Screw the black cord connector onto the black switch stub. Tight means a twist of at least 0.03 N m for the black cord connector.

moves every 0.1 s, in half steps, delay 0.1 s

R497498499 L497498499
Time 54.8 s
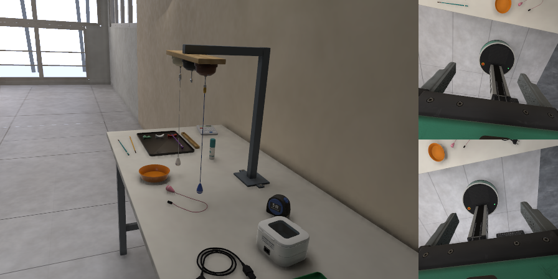C518 R440462429500600500539500408110e445449346 L397459526501600500539500408110e329434584

R497500499 L497500499
R497506499e501510502 L497506499e504508500
R496516497e501518502 L496516497e504518500
R496522497e501526502 L496522497e504526498
R497528499e502532504 L497528499e504532498
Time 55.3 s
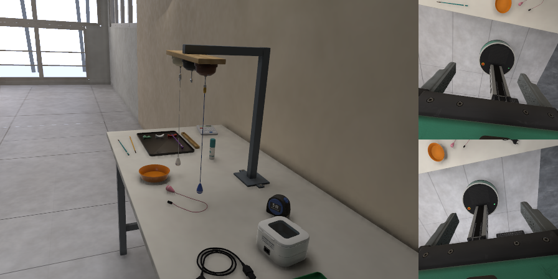C518 R440464429500600500539500408110e445451346 L397461526501600500539500408110e329436584

R497536499e502540504 L497536499e504538498
R497542499e501546502 L497542499e504544500
R497550499e503550501 L497548499e504548500
R499552498e502550499 L499552498e504548503
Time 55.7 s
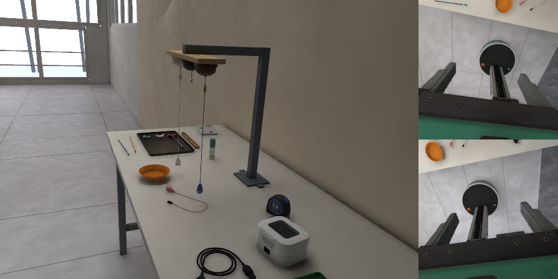C518 R440472429500600500539500408110e445459346 L397469526501600500539500408110e329444584

R499546498e503546501 L499546498e503546501
R497542499e501544502 L497542499e503544501
R495540498e501544502 L496540497e503544501
R496540497e501544502 L496540497e504544500
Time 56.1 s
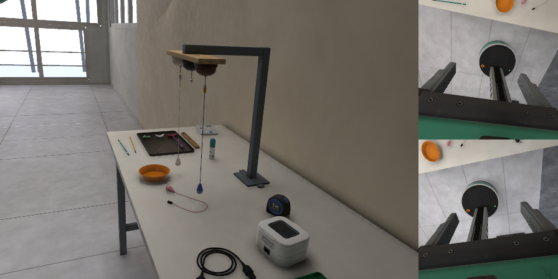C518 R440483429500600500539500408110e446469345 L397480526501600500539500408110e329453585

R497538499e502542504 L497538499e504542498
R497540499e502544504 L497540499e502542499
R497542499e501544502 L497542499e503544501
R497540499e501542502 L497540499e504542500
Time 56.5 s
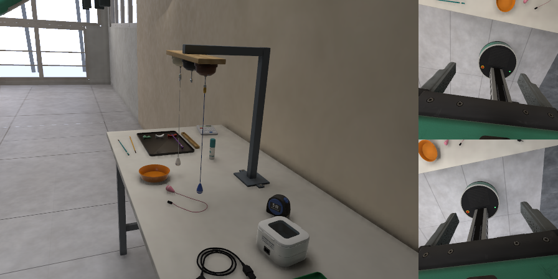C518 R440493429500600500539500408110e445481345 L397490526501600500539500408110e329465585

R497538499e501542502 L497538499e504542500
R497536499e502542504 L497536499e504540498
R497540499e501544502 L497542499e504542498
R497542499e501544502 L499542498e504544498
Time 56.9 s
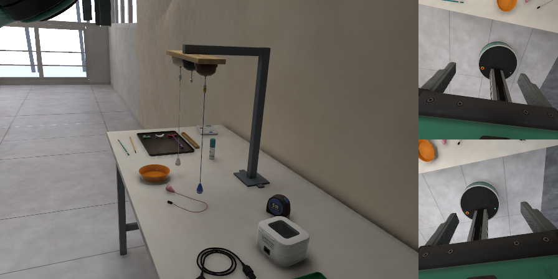C518 R440501429500600500539500408110e445487345 L397498526501600500539500408110e329471585

R499542498e501546502 L497542499e504546500
R499540498e501546502 L497538499e504544500
R496542497e501546502 L497542499e504544500
R496542497e501546502 L496542497e503542501
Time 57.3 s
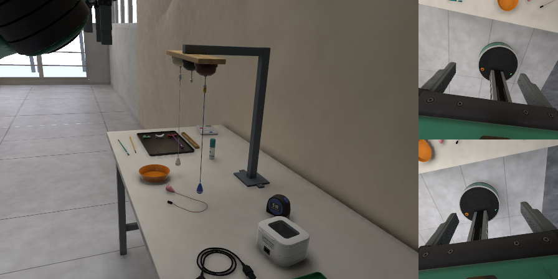C518 R440510429500600500539500408110e445496345 L397507526501600500539500408110e329481585

R497540499e501542502 L496540497e502540499
R497540499e501542502 L497538499e504542498
R497540499e501544502 L499540498e504544500
R497540499e502544504 L499540498e504544500
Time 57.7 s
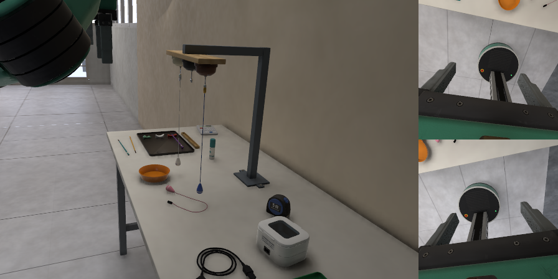C518 R440519429500600500539500408110e445506345 L397516526501600500539500408110e329490584

R497540499e501544502 L497542499e503544501
R497540499e501542502 L497540499e502542499
R497540499e501544502 L497540499e502542499
R499542498e501546502 L497540499e504544500
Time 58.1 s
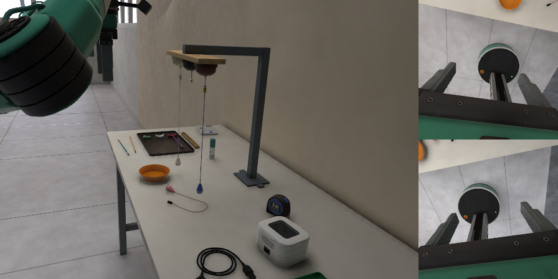C518 R440529429500600500539500408110e445515345 L397526526501600500539500408110e329499584

R499542498e501544502 L497540499e504544500
R497538499e501542502 L499538498e504542498
R497536499e502542504 L499538498e504542498
R497532499e500540504 L497532499e504540498
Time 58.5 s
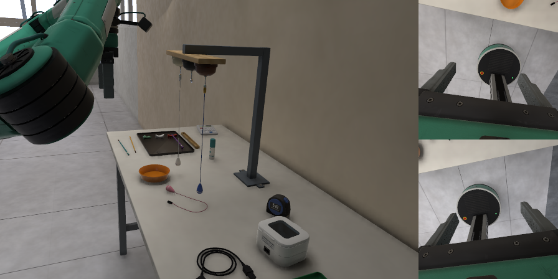C518 R440538429500600500539500408110e445524345 L397534526501600500539500408110e329508584

R497524499e500532504 L497526499e504534498
R497516499e502522504 L497518499e504522498
R497510499e501514502 L497510499e502510499
Le502504499
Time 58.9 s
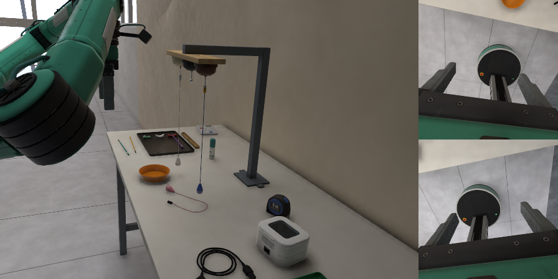C518 R440543429500600500539500408110e445530346 L397540526501600500539500408110e329515584

hold
hold
R495518512500506500489e499494503
R491540527500514500479e497484504
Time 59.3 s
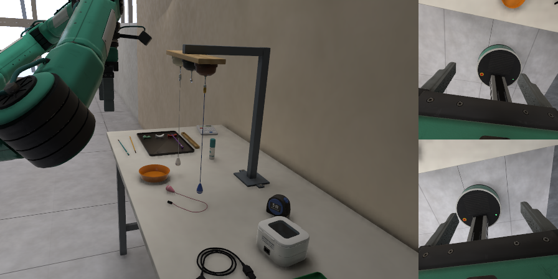C518 R440544429500600500539500408110e445531346 L397541526501600500539500408110e329515584

R490560543500522500500e495472507
R495574552500526500489e496468518
R504582556500528500500e506486530
R511582557502528499489e517508543
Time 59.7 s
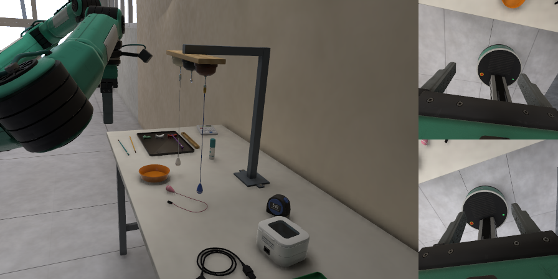C518 R439556437500600500526500403078e444525348 L397541526501600500539500408110e329515584

R518582554502526499500e522524545
R522582552502526499490e522530545
R526580552502526499500e522532547
R530580550502526499489e520532548 L496498497
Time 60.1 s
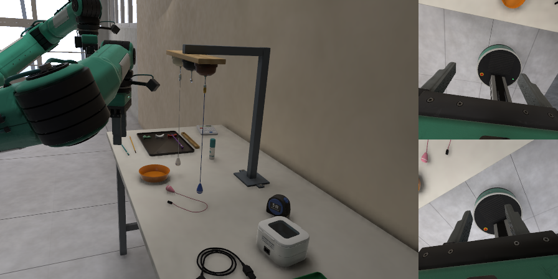C518 R443574450500600500506500400057e448529357 L397541526501600500539500408110e329515584

R533580548500524500500
R535578547500524500489
R538578548501526497500
R541578546501526497493
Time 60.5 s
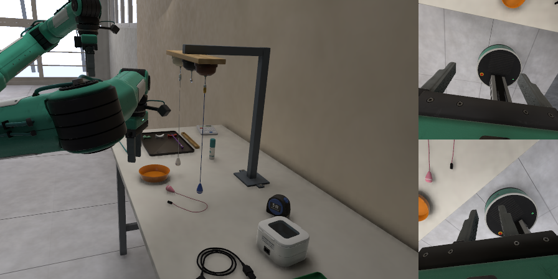C518 R450591461499600499487499401035e452536368 L397541526501600500539500408110e329515584

R542578544502526499500
R546578542502526499500
R547578541501528497500e506538553
R549578540501528497500
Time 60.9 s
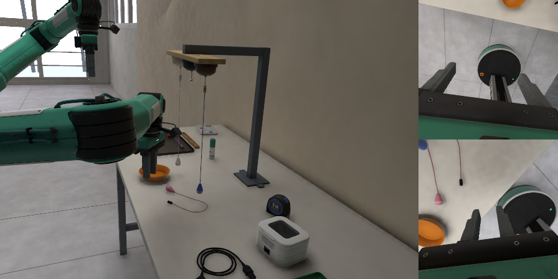C518 R459608471499600499468499405028e455544378 L397541526501600500539500408110e329515584

R550576537502530499500
R550576533502530499500
R541562524502520499500
R530544516
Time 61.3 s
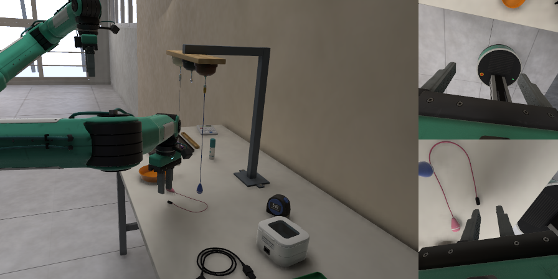C518 R470625479499600499448499414028e455553389 L397541526501600500539500408110e329515584

R516522505
R503506501
hold
hold
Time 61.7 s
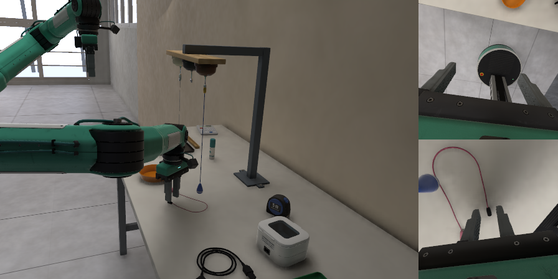C518 R474632481500600500446500416028e455557392 L397541526501600500539500408110e329515584

hold
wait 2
R498496496
hold
hold
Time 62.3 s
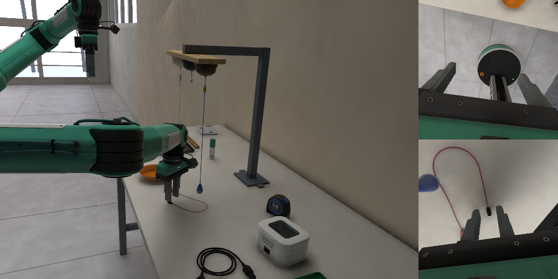C518 R474631481500600500446500416028e455557392 L397541526501600500539499408110e329515584

hold
R497500499500500500497
R496504500
R496506500
R496506500500498500500
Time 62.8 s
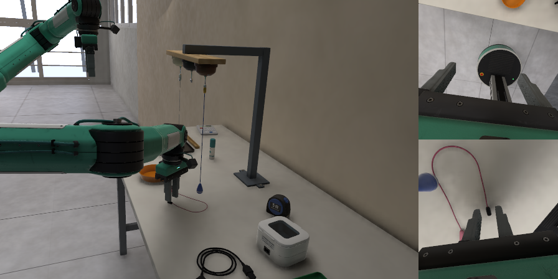C518 R474632482500600500446500416025e455557392 L397541526501600500539499408110e329515584

R496506500
R496508500
R496508500
R496508500500498500500
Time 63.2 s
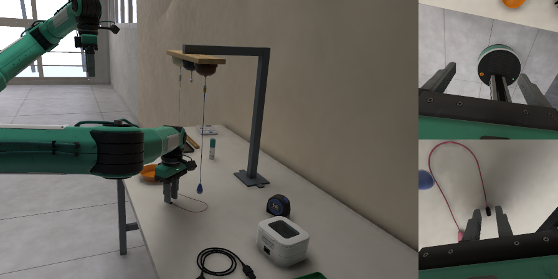C518 R473634482500600500446500416025e455558392 L397541526501600500539499408110e329515584

R497508499
R499508498
R499506498
R499504498
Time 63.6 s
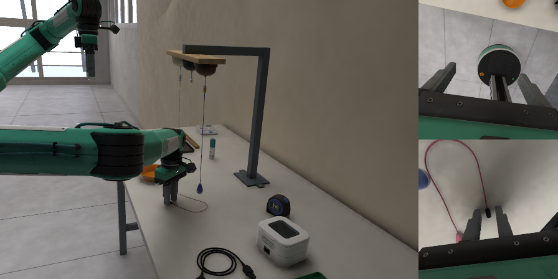C518 R473636482500600500447499415025e455559393 L397541526501600500539499408110e329515584

R500504496
R502504495
R503504496
R501504497
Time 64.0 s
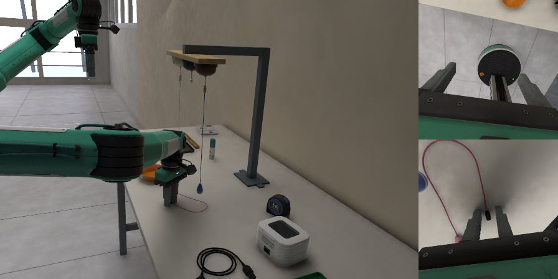C518 R473637482500600500447500415025e455560393 L397541526501600500539499408110e329515584

R499498498
hold
hold
hold
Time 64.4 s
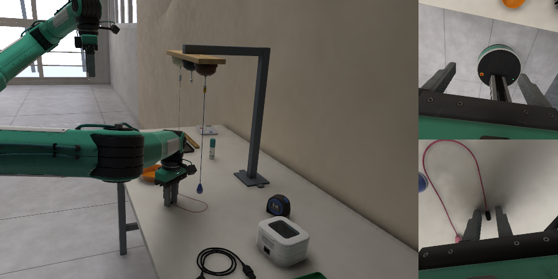C518 R473637482500600500447500415025e455560393 L397541526501600500539499408110e329515584

hold
hold
R499498498500500500475
hold
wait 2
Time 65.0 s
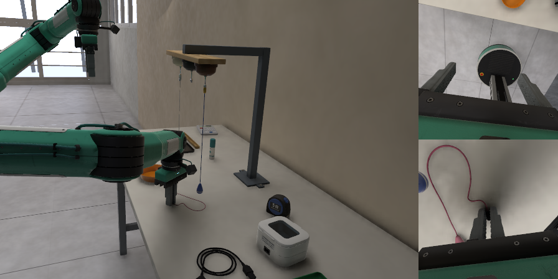C518 R473637482500600500447499415008e455560393 L397541526501600500539499408110e329515584

R495496498502500499500
R486488494505502502500
R478478491511506504500
R475472490521510510500
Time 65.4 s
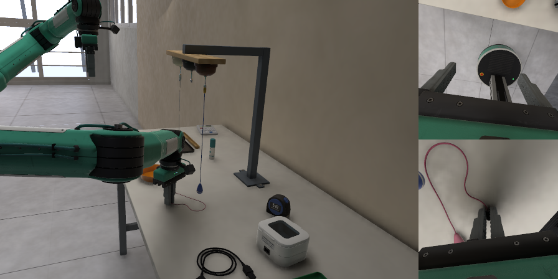C518 R471636481499600502446501416008e455560391 L397541527501600500539499408110e329515584

R479474493527514513500
R480474496530516516500
R481474498530516516500
R486474498532516515500
